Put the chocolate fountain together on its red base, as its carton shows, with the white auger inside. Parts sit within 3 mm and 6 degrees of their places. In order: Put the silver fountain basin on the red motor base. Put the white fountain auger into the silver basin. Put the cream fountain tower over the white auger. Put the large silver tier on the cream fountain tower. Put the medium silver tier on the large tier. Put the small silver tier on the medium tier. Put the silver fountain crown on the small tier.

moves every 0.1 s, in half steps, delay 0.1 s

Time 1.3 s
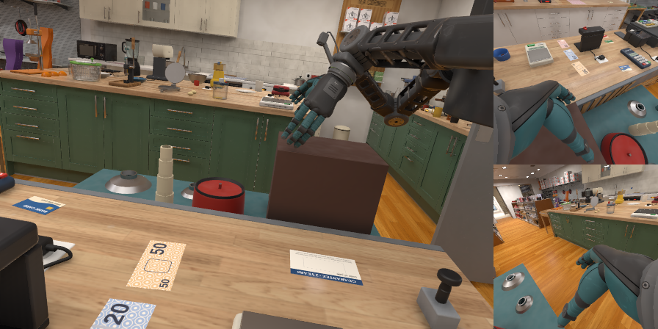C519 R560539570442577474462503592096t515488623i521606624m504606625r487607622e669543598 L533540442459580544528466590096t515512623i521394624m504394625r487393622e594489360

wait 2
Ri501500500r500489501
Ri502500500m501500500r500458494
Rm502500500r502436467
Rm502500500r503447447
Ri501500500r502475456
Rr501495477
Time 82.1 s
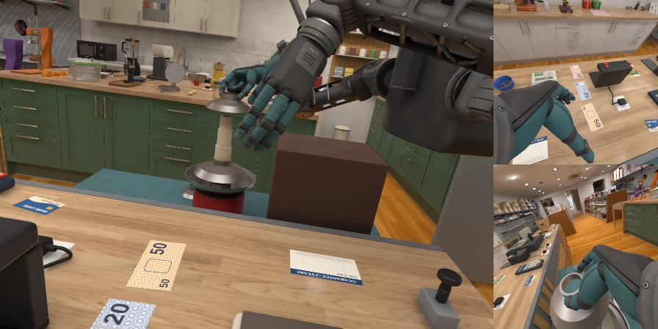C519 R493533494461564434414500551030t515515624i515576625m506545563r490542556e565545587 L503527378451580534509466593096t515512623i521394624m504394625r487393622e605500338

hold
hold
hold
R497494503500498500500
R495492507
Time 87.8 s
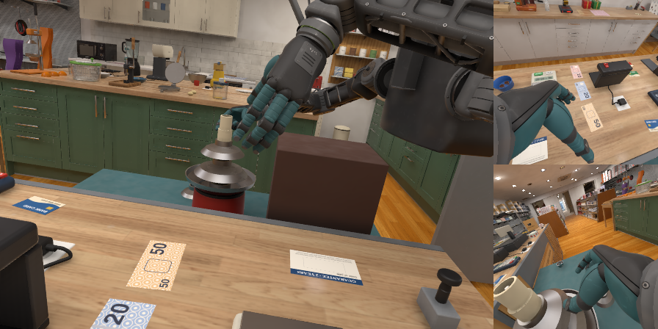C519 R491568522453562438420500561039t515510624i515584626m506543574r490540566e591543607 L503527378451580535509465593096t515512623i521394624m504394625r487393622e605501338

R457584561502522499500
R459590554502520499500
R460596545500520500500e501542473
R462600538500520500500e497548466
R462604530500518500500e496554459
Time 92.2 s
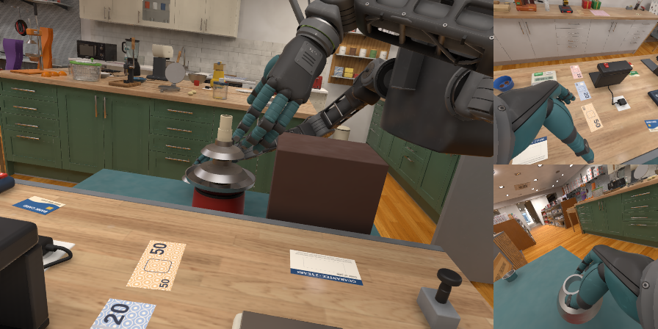C519 R468606539434563459447500585026t515517624i515571625m506543565r490541558e587565588 L503527378451580534509466593096t515512623i521394624m504394625r487393622e605500338

R501394483500504500500m500501498r500501498e481480511
R503394482e478480505
R505394478500502500500e476480502
R506396474e473482499
R509398471500498500500e470484496
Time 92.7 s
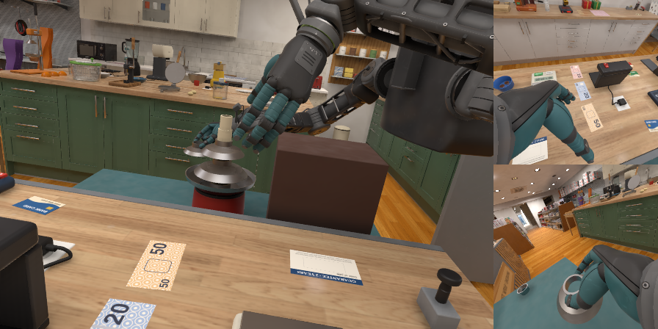C519 R469578534433563461450500587026t515517624i515571625m506544563r490542556e581559589 L503527378451580534509466593096t515512623i521394624m504394625r487393622e605500338

R511400470e468482493
R514402464500496500500e465482487
R517402459500494500500e464484483
R522406455500492500500e462484480
R526410451500492500500e458484476
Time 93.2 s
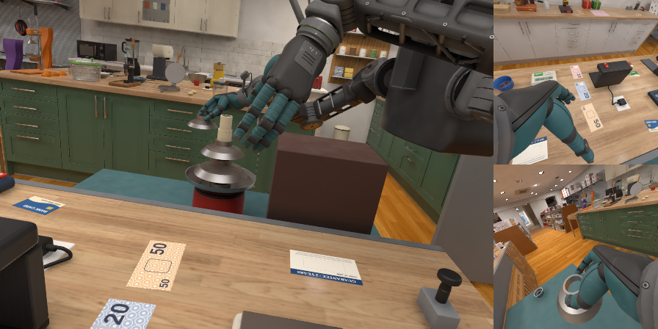C519 R473552524434563459447500585026t515517624i515571625m506544563r490542556e572555586 L503527378451580534509466593096t515512623i521394624m504394625r487393622e605500338

R531418444500492500500e458486470
R537428436500490500500e459488464
R545444427500488500500e465492462
R553462420500486500500e470500459
R554486425500486500500e482506463
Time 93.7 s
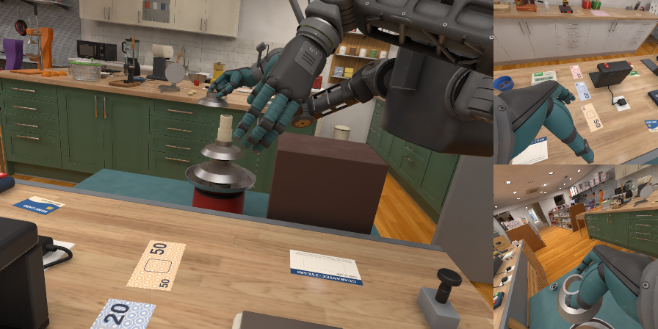C519 R483534507438563453440500580026t515517624i515571625m506544563r490542556e562553577 L503527378451580534509466593096t515512623i521394624m504394625r487393622e605500338

R549514434500486500500e495516475
R536528453500488500500e507518489
R519530476e511516501
R505522493500496500500
hold
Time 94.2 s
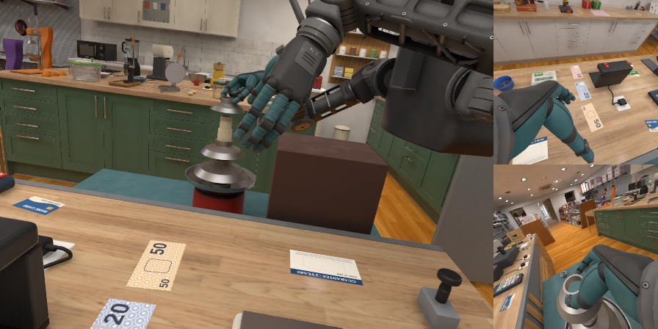C519 R493538494443563448432500574026t515517624i515571625m506544563r490542556e563556574 L503527378451580534509466593096t515512623i521394624m504394625r487393622e605500338

hold
R499500498
Rt503519497m500501500r499501500
R500500500
hold
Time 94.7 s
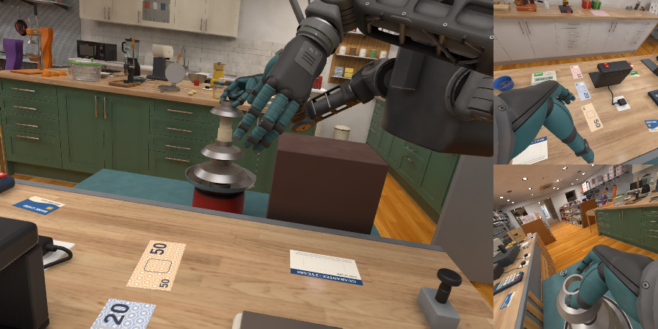C519 R492539494443563447432500573026t515517624i515571625m506545563r490543556e563556574 L503527378451580534509466593096t515512623i521394624m504394625r487393622e605500338

R500506500
R497516497499500498500
R497524497
R497526497
R497526500
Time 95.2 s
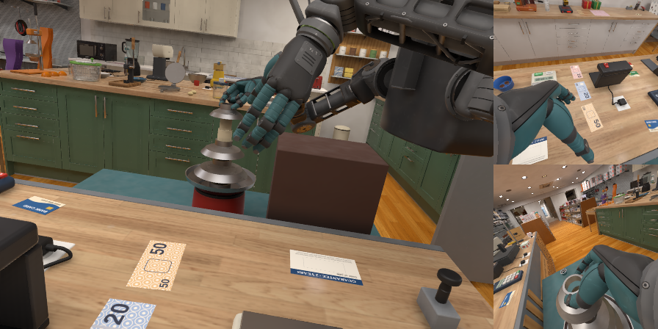C519 R492542494444564447432501573026t516517624i515571625m506545563r489543556e565558574 L503527378451580534509466593096t515512623i521394624m504394625r487393622e605500338

R500526500
R500532500
R500540500
R500542500e515506511
R500536500
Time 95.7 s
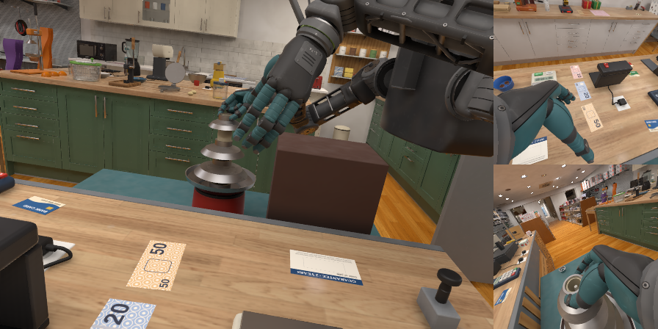C519 R492551494444564447432501573026t516517624i515571625m506545563r489543556e569561576 L503527378451580534509466593096t515512623i521394624m504394625r487393622e605501338

R500524500
hold
R499502498t500519496
hold
hold
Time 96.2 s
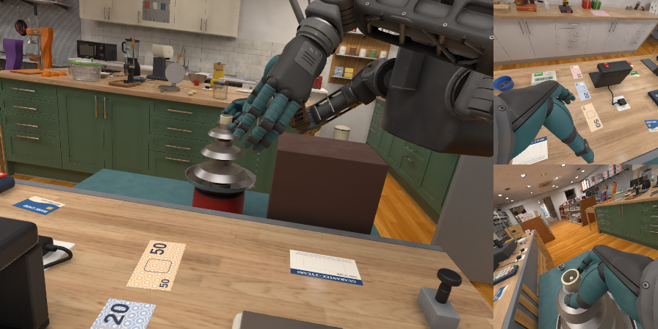C519 R492555494444563447432500573026t515517624i515571625m506545563r489543556e570561577 L503527378451580534509466593096t515512623i521394624m504394625r487393622e605501338

hold
Rt501515498i502486497
Rt500505499i500495499
Rt500499500i500501500
Rt500497500i500503500
Rt500495500i500505500
Rt500491500i500512500m500499505r500498504
Rt500494500i500510500m500500506r500499505
Rt500497500m500500506r501499505
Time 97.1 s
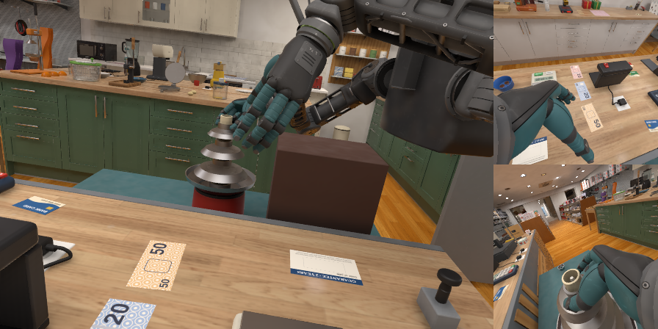C519 R492555494444564447432501573040t515508624i515583625m506544567r489542559e570561577 L503527378451580534509466593096t515512623i521394624m504394625r487393622e605501338

Rt500501500i500501500m500500506r501499506
Rm500499505
R501498502m500499504r500499504
R504490505
R508478509
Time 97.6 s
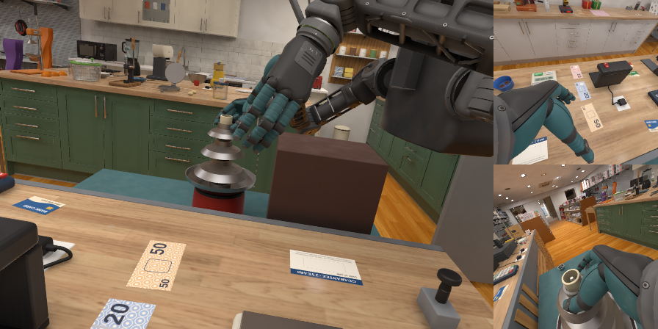C519 R492555494444564447432501573040t515509624i515584625m506544574r490540565e570561577 L503527378451580534509466593096t515512623i521394624m504394625r487393622e605501338

R513462512
R517452517
R514444525500502500500e488480510
R506442534500506500500e488476513
R474460549498510501500e496478520
